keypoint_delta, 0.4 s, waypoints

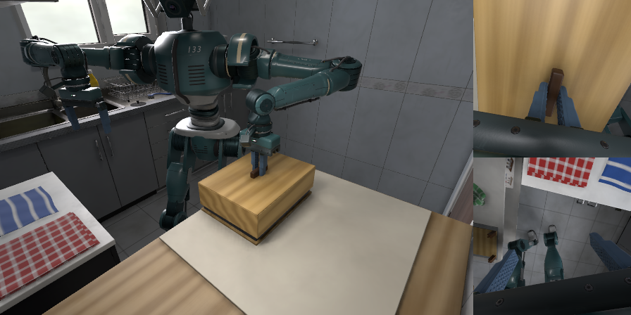R -459 288 741, 0 100 0, -96 0 28, 110. L 57 405 655, 0 100 -1, -75 1 66, 16. Base. Camera 534, -1 48 88, 100 3 0

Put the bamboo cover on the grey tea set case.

R500500500 L500509500512500489488501510 B500500500
